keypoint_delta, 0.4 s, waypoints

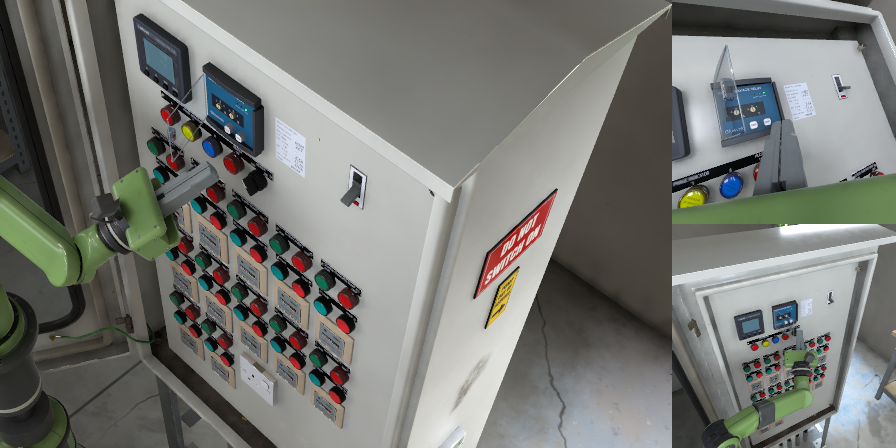R -100 860 791, 81 -50 29, 36 4 -93, 0. Camera 2314, 4 77 63, 100 -6 0

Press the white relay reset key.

R543491520465478531475475526
